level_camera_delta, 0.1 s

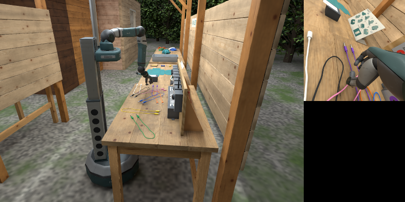R -24 613 1877, 4 100 4, 74 -5 67, 11, tips 17 28 106, 18 66 108, 6 43 74. Base. Camera 1509, 0 39 92, 100 -1 0

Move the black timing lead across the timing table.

R506511544497494503501t500499500i500501500m500500500 B500500500
